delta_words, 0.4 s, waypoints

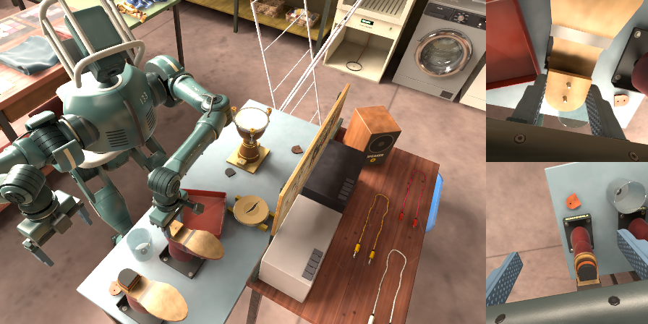R -384 731 376, 8 100 -4, 45 0 89, 110. L -163 846 484, -1 100 -1, -49 -1 -87, 45. Base. Camera 1697, 3 75 66, 100 -4 0

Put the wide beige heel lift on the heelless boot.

R right 0 L down 10 close 13 B500500500
